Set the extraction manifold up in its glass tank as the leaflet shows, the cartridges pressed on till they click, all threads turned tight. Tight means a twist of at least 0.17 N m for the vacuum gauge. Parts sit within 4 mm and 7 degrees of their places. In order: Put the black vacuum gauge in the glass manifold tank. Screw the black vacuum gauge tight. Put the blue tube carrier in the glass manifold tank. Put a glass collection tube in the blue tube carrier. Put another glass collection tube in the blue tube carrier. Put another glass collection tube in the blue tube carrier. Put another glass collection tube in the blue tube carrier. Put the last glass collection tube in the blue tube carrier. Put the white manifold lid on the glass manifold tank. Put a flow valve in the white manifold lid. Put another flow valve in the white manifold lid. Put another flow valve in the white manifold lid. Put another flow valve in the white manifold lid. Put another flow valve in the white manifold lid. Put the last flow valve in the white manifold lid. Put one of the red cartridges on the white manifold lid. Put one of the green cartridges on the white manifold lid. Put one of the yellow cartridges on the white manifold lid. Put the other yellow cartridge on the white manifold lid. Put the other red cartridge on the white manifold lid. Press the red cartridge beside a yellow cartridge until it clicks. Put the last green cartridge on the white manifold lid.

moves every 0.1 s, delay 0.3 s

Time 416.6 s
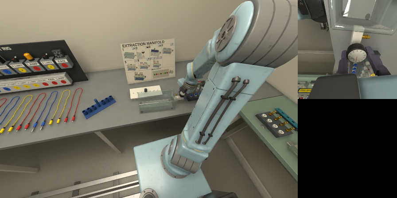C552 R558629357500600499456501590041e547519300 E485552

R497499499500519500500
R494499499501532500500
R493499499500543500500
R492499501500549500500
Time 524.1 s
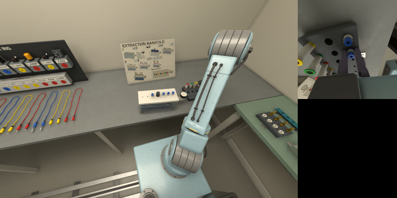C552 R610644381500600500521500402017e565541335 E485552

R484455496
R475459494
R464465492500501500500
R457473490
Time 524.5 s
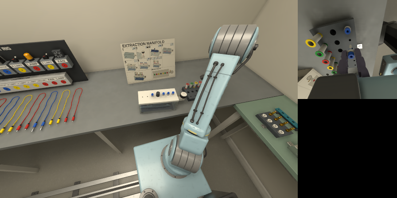C552 R608630381500600500521500402017e561535329 E485552

R454482489499501500500
R451488489
R449493489500501500500
R450495489
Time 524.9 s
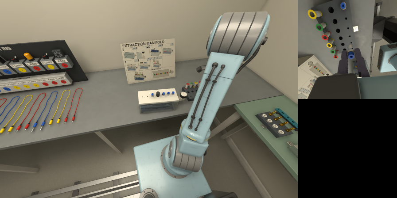C552 R594614377500600500520500402017e550526317 E485552

R449496488500501501500
R449496488
R449496489500501500500
R449495489500502500500
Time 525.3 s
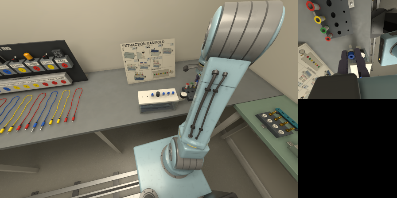C552 R572610372501600500518500402017e542520305 E485552

R449495488
R450495488
R450496489499501500500
R449496489
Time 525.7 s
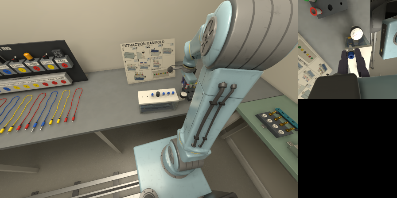C552 R549608367501600500516500401017e537518295 E485552

R449495489500501501500
R450495489
R449499489500501500500
R451504489500501500500
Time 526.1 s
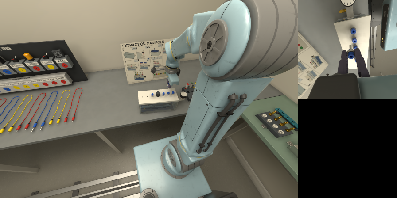C552 R526606362501600499514499401017e535517289 E485552

R464512492
R477519495500501501500
R488519498
R496513499500500500500
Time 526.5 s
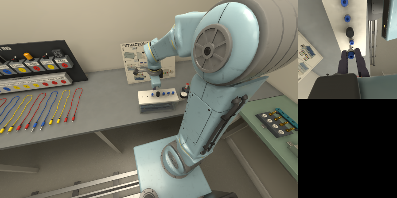C552 R504606356501600500513500401017e531517288 E485552

R500506499
R500502500
hold
hold
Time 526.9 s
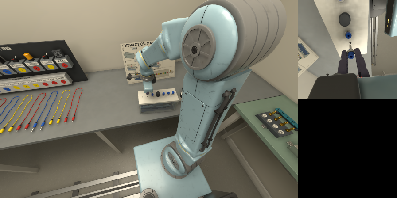C552 R498613355500600500512500401017e528517292 E485552

R500502500
R500505500
R500506500
R500507500
R500508500
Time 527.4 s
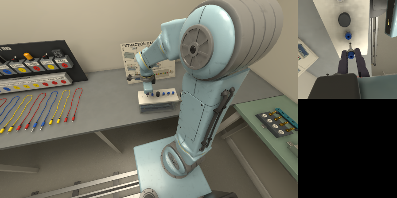C552 R498614355500600500512500401017e528518293 E485552

R500510500
R500511500
R500510500
R500507500
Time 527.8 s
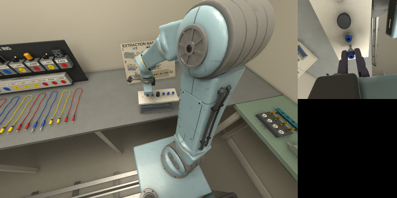C552 R498617355500600500512500401017e527518294 E485552

R500504500
hold
hold
hold
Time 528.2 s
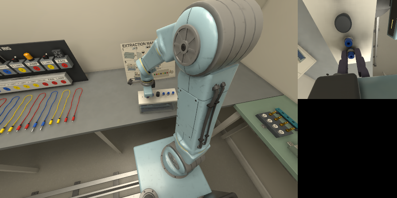C552 R498621355500600500512500401017e526519297 E485552

R500500500500500500510
R500500500500500500509
hold
hold
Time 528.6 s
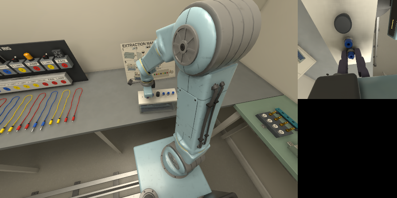C552 R498622355500600500512500401017e525519297 E485552

R500494500
R500484501
R503472502
R508461503
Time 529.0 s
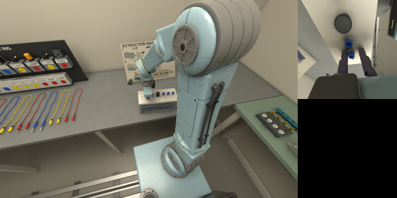C552 R498621355500600500512500401026e525519297 E485552

R518460504
R530467506
R541481509500499500500
R548494511
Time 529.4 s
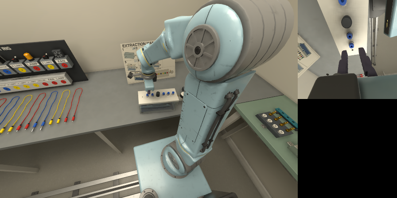C552 R500608356500600500512500401026e529517291 E485552

R550505512500499500500
R551512512500499500500
R550515511500499500500
R551517511500499500500
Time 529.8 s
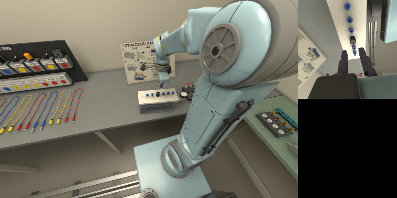C552 R519601360500600500513500401026e534516286 E485552

R550517511500499500500
R551517512500499499500
R551517512500499499500
R551517512
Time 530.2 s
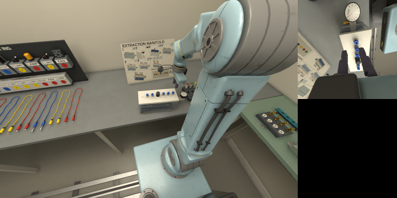C552 R541608365499600500515500401026e536517292 E485552

R549516511500499500500
R550516512
R551517512500499500500e521512528
R550517512
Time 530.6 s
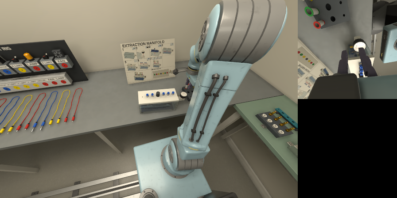C552 R563615370500600499517499401026e539520303 E485552

R550516511501499499500
R550516512
R550516511500499500500
R550517511500499500500
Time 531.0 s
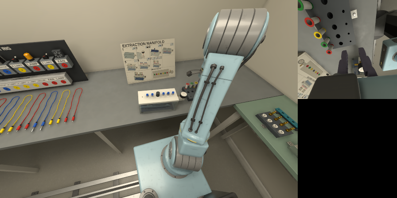C552 R586622376499600499518499402026e548525316 E485552

R546519511500499500500
R541523510
R529526507
R513525503
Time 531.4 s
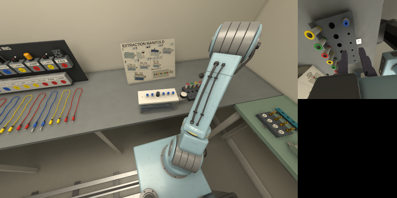C552 R608630381499600499520500402026e560533328 E485552

R503521501
R500515501
R499508500
hold
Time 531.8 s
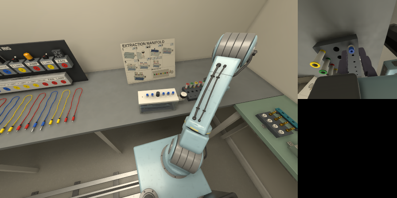C552 R618641383499600499520500402026e569542335 E485552

hold
hold
R500500500
hold
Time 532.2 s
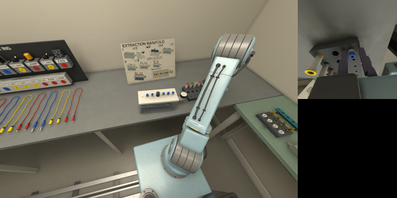C552 R618644383499600500520500402026e570544337 E485552

R500500499
R500500498500499500488
hold
hold
R500500500500500500494
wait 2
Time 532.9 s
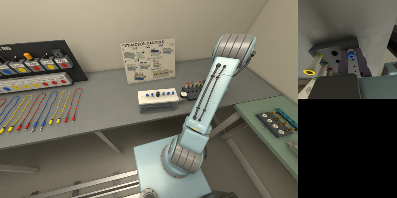C552 R618644383499600500521500402018e570544337 E485552

R500494500
R500484500
R499470500
R497457499
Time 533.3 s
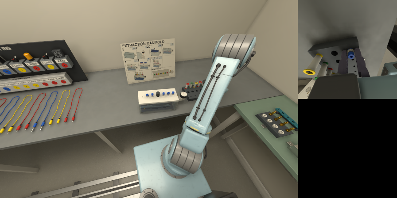C552 R618644382499600500521500402017e570544337 E485552

R491450498
R484451496500501500500
R474456494
R464463492
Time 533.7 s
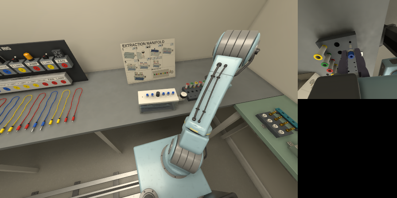C552 R617632382499600500521500402017e567539332 E485552

R456472490500501500500
R451482489
R447490488
R447496489499501500500
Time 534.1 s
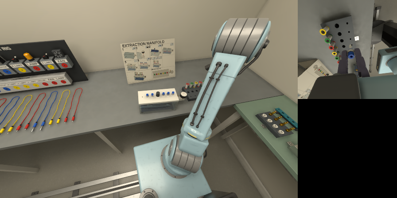C552 R606612380500600500520500402017e557529322 E485552

R446498489
R446498488500501500500
R448498488
R447499488500501501500
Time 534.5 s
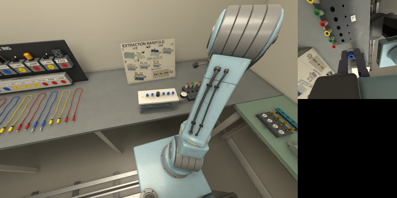C552 R584607375500600500518500402017e546522310 E485552

R446499488
R446498488500501500500
R446498489500501500500
R447498489
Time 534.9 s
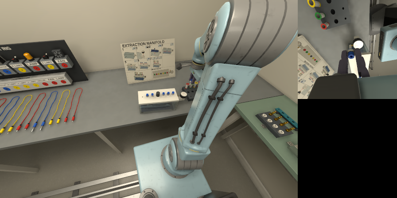C552 R561606370500600500517500401017e540518298 E485552

R447498488499501501500
R448498488
R448499489500501500500
R446499489
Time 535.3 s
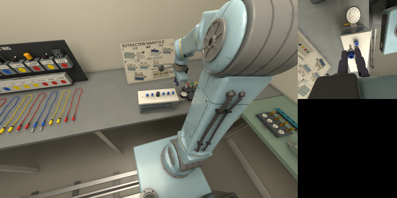C552 R537605364500600500515500401017e536517290 E485552

R446502489500501500500
R449505489
R453510490500501501500
R464516492
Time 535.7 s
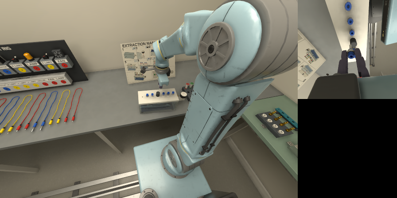C552 R513604359501600500514500401017e533516288 E485552

R477518495
R489515498
R497510500
hold
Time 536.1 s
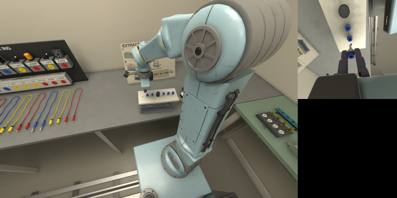C552 R493609354500600499512499401017e528517291 E485552

R501501500500501500500
hold
R500500500
R500501500
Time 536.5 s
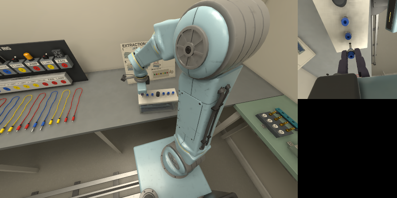C552 R490613354500600500512500401017e526518294 E485552

R500503500
R500505500
R500506500
R500508500
